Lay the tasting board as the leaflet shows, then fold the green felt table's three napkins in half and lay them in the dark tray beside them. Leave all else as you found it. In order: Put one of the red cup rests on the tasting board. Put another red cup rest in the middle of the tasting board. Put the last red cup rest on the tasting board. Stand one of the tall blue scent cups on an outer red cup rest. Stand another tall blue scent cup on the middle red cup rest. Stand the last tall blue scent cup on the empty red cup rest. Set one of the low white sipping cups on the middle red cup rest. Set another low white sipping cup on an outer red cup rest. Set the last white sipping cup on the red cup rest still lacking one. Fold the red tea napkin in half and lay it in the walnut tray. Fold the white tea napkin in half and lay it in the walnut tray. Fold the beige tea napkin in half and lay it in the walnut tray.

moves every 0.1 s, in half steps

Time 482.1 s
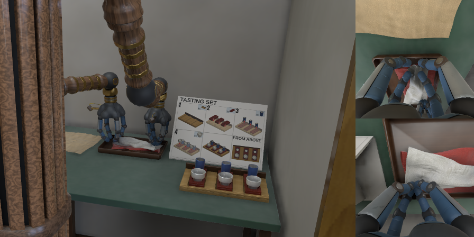C517 R484651640500600500443500582000t500492679i511500680m500507681r489499680e473565536 L430648638505600499443504582033t500526679i526500679m500474678r474500679e366565553

hold
hold
L496490498499500496500
L494482499500500490500
L491474502499500486500
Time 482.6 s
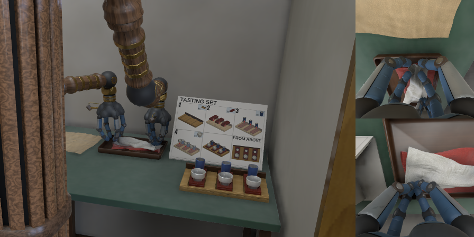C517 R484651640500600500443500582000t500492679i511500680m500507681r489499680e473565536 L430646638509600499443506582033t500526679i526500679m500474678r474500679e365566552

L491468505497500480500
L495470509494506477500
L497476512493512475500
L501478514492514473500
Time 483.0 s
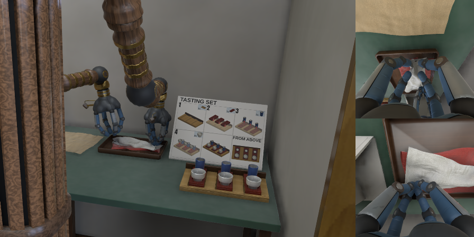C517 R484651640500600500443500582000t500492679i511500680m500507681r489499680e473565536 L429640640525597494449518584033t500526679i526500679m500474678r474500679e361567552

L501480514493514472500
L501480514494514477500
L500484510495512481500
L499486508496508485500
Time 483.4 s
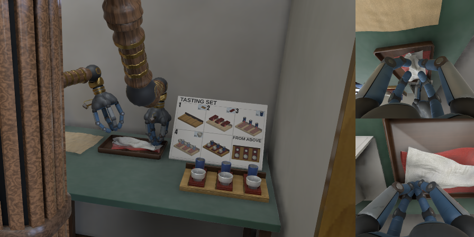C517 R484651640500600500443500582000t500492679i511500680m500507681r489499680e473565536 L431636643540591487462530588033t500526679i526500679m500474678r474500679e359564557

L498492504497504490500
hold
L500498500
hold
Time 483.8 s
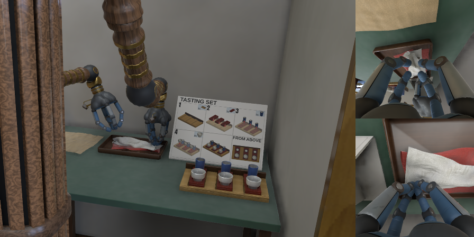C517 R484651640500600500443500582000t500492679i511500680m500507681r489499680e473565536 L431635644544588485465533588033t500526679i526500679m500474678r474500679e359564558

hold
L505498493501498502500t500503500i503500500m500498501r497500501
L510498490502496506500t500508500i509500500m500492501r492500501
L516500485503494510500t500510500i511500500m500490500r490500500
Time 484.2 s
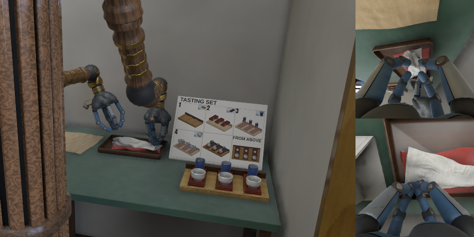C517 R484651640500600500443500582000t500492679i511500680m500507681r489499680e473565536 L432635643543589486463531587039t500529679i529500679m500471679r471500679e359564557

L522502482503492513500i508500500
L528502477504488515500
L534500475505486519500
L532502477506486521500
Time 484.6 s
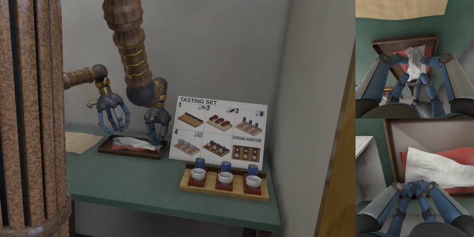C517 R484651640500600500443500582000t500492679i511500680m500507681r489499680e473565536 L437636639533594491452524585054t500537679i536500679m500464679r464500679e363566554

L529504479505486519500
L525512480504492517500
L523516481504498515500
L519514485503500513500
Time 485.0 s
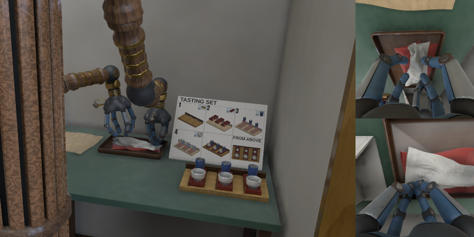C517 R484651640500600500443500582000t500492679i511500680m500507681r489499680e473565536 L443639635520598496445514582054t500537679i536500679m500464679r463500679e368565553

L510512490502500509500
L503506495501500504500
hold
hold
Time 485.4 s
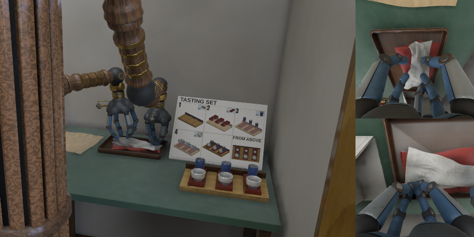C517 R484651640500600500443500582000t500492679i511500680m500507681r489499680e473565536 L445641634516599497444511582054t500537679i536500679m500464679r463500679e370564553

hold
L497506500
L498514501
L500516503
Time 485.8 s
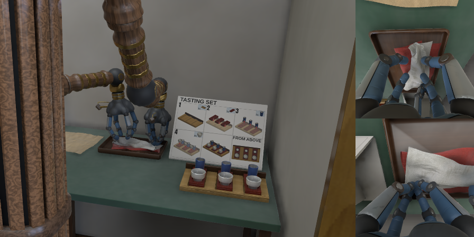C517 R484651640500600500443500582000t500492679i511500680m500507681r489499680e473565536 L444643634516599497444511582054t500537679i536500679m500464679r463500679e370564554

L500516503
L497516503
L497514503
L498506501
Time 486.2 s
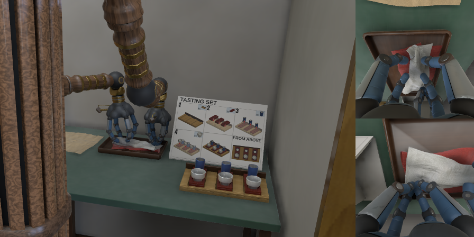C517 R484651640500600500443500582000t500492679i511500680m500507681r489499680e473565536 L444646635516599497444512582054t500537679i536500679m500464679r463500679e371563555

hold
hold
L497500497t500496500i497500500m500502500r502500500
L497500497500498500500t500494500i495500500m500504500r505500500
Lt500494500i495500500m500504500
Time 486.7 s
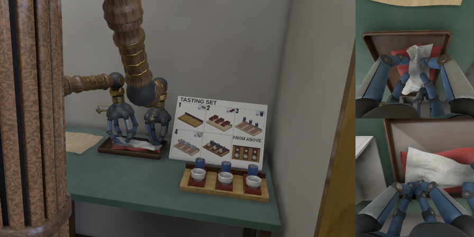C517 R484651640500600500443500582000t500492679i511500680m500507681r489499680e473565536 L444647635516599497443511582047t500532679i533500679m500466679r466500679e371563555

L499498496t500494500i495500500m500505500r505500500
Lt500494500i495500500m500505500r505500500
Lt500494500i495500500m500505500r505500500
L497498497t500494500i494500500m500505500r505500500
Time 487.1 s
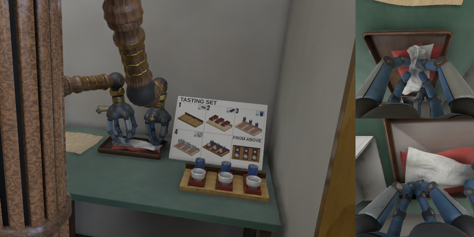C517 R484651640500600500443500582000t500492679i511500680m500507681r489499680e473565536 L445647635516599497443511582034t500525679i528500679m500471679r472500679e371563554

Lt500494500i494500500m500505500r505500500
L497498497t500494500i494500500m500505500r505500500
L499498496t500494500i494500500m500505500r505500500
Lt500494500i494500500m500505500r505500500
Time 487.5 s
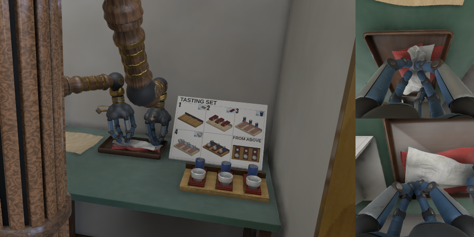C517 R484651640500600500443500582000t500492679i511500680m500507681r489499680e473565536 L444647634516599497443511582021t500517680i521500680m500477679r477500679e370563554

L497498497t500494500i494500500m500505500r506500500
L497498497t500494499i494500499m500505500r506500500
Lt500493499i493500499m500506499r506500499
L499498496t500494499i494500499m500506499r506500499
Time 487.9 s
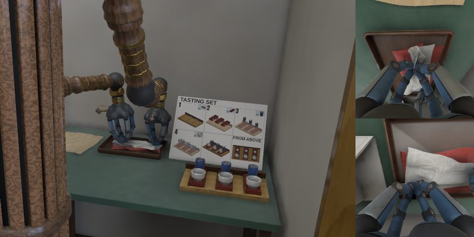C517 R484651640500600500443500582000t500492679i511500680m500507681r489499680e473565536 L444647634516599497443511582009t500511680i516499680m500483679r483499679e370564554

L498498494t500494499i494501499m500505500r506501499
L496500495501500502500t500496499i492501499m500505500r507501499
L497500497t500498498i496502498m500505500r508502499
Lm500506500r504502499
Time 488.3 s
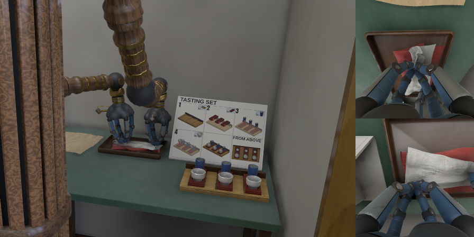C517 R484651640500600500443500582000t500492679i511500680m500507681r489499680e473565536 L444647634515599498443511582004t500512681i515498681m500488679r485499681e370564553

Lm500506499
Lm500507501r502501498
Lm500508501
Lm500508499r504501498
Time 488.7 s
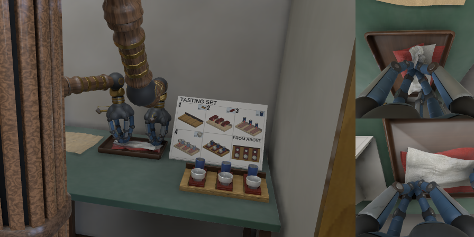C517 R484651640500600500443500582000t500492679i511500680m500507681r489499680e473565536 L444647634515599498443511582000t500512680i515499680m500492682r485499680e370564553

Lt500487493i481501489m500518487r519501489
Lt500477485i468501478m500531474r533501478
Lt500469478i459501467m500540462r542501467
Li460502468m500541464r540502468
Lt500471479m499541465
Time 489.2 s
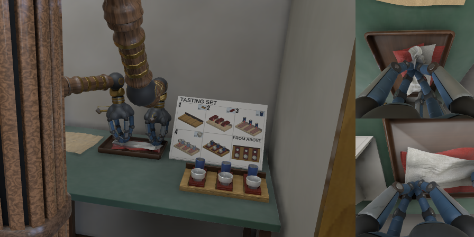C517 R484651640500600500443500582000t500492679i511500680m500507681r489499680e473565536 L444647634515599498443511582000t500511679i513498679m501492680r489497679e370564553

L497498497r539503469
L497498493
L496496488
L493496485
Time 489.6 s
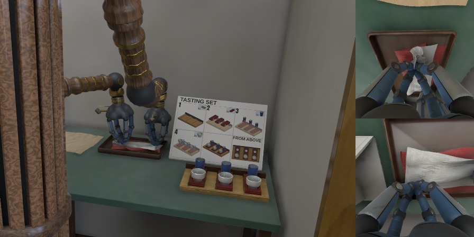C517 R484651640500600500443500582000t500492679i511500680m500507681r489499680e473565536 L444647632515599498443511582000t500511679i513498679m501492680r489497679e369565552

L493496482500500497500
L492500478
L491502476
L494502479
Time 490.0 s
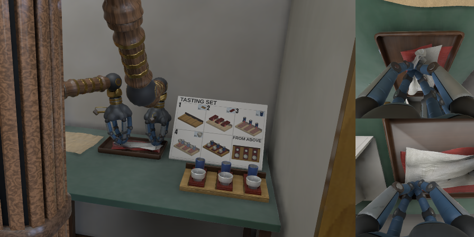C517 R484651640500600500443500582000t500492679i511500680m500507681r489500680e473565536 L443647628516599498443511582000t500511679i513498679m501492680r489497679e367568548

L495504484
L496504488
L497502493
hold
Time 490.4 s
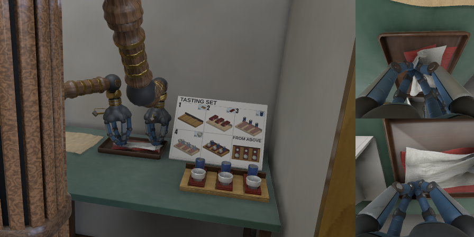C517 R484651640500600500443500582000t500492679i511500680m500507681r489500680e473565536 L443648626516599498443511582000t500511679i513498679m501492680r489497679e366570546

hold
L496498495t500472480i461502469m499540467r538503470
L495498494t500483486i473502479m499525480r526503480
L495498494498500501500t500504496i498502493m499499493r501503494
L495498494t500519500i516502499m499483497r482503500
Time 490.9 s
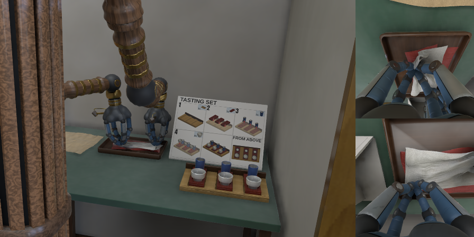C517 R484651640500600500443500582000t500492679i511500680m500507681r489500680e473565536 L442648625516599497443512582003t500514677i514499676m500492676r486498676e366570545

Lt500521501i520502501m499476500r479502502
L498498494t500517502m500478504r482501503
L498498494t500506501i508500502r492500502
L498498494
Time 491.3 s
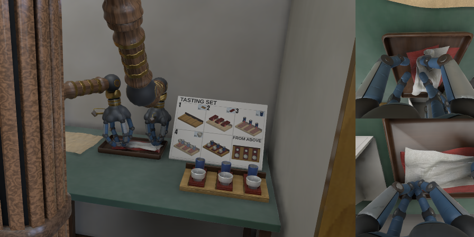C517 R484651640500600500443500582000t500492679i511500680m500507681r489500680e473565536 L442647624516599497443511582045t500533679i532500678m500469679r468500679e365570545

L498498494t500499500m500499500
L498498494
L498498494500500503500
L496496495
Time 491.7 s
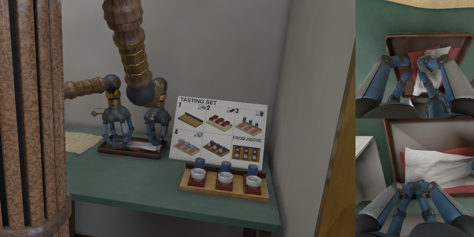C517 R484651640500600500443500582000t500492679i511500680m500507681r489500680e473565536 L442647623515599497443511582044t500532679i532500679m500469679r468500679e365571544

L498496494
L498498494
hold
hold
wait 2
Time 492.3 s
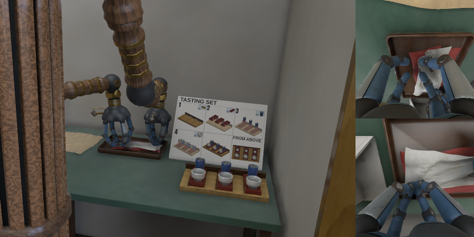C517 R484651640500600500443500582000t500492679i511500680m500507681r489500680e473565536 L441647623515599497443511582044t500532679i532500679m500469679r468500679e365571544

L496498495497500500500
L497496493494500499500
L494496489490500500500
L492496483488502502500
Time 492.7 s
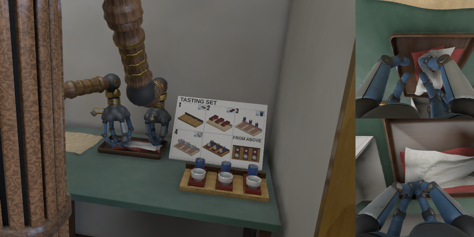C517 R484651640500600500443500582000t500492679i511500680m500507681r489500680e473565536 L441647621514599492443515581044t500532679i532500679m500469679r468500679e365570545

L490496478486502501500
L487498474486500501500
L487498474491500502500
L489498473
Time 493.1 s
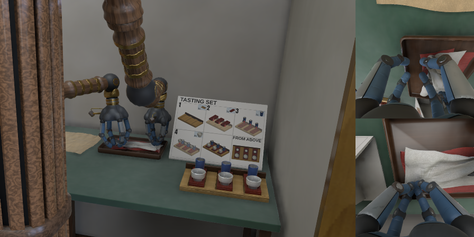C517 R484651640500600500443500582000t500492679i511500680m500507681r489500680e473565536 L438646616513598484443521580044t500532679i532500679m500469679r468500679e365570545

L491498476
L493498482
hold
L497500497
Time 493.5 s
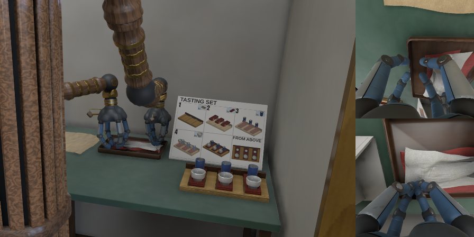C517 R484651640500600500443500582000t500492679i511500680m500507681r489500680e473565536 L437646613513598484443521580044t500532679i532500679m500469679r468500679e364572542

hold
hold
L497488500
L497476503
L496466511499500498500
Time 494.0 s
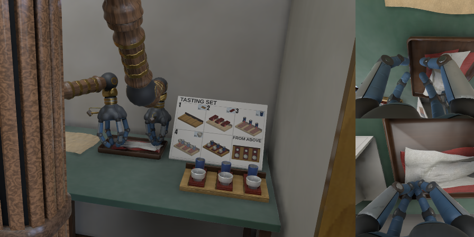C517 R484651640500600500443500582000t500492679i511500680m500507681r489500680e473565536 L437644613513598484443521580044t500532679i532500679m500469679r468500679e363572542

L495462519499502496500
L493470523497510487500
L492482522496516475500
L493486526493518469500
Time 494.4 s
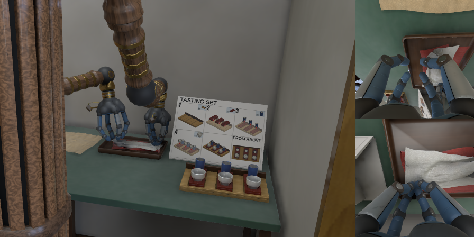C517 R484651640500600500443500582000t500492679i511500680m500507681r489500680e473565536 L437638618522596481451528583044t500532679i532500679m500469679r468500679e362571545

L491488530493520469500
L493488533496520470500
L494490531496520470500
L496490527496518473500
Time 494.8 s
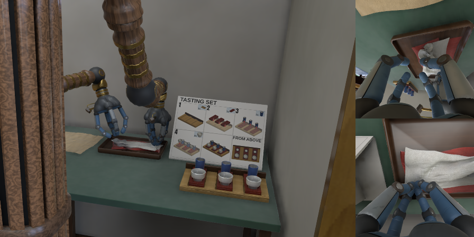C517 R484651640500600500443500582000t500492679i511500680m500507681r489499680e473565536 L436636624539588472472540587044t500532679i532500679m500469679r468500679e360568551

L494490525495514478500
L497492518497510484500
L497494512498506488500
hold
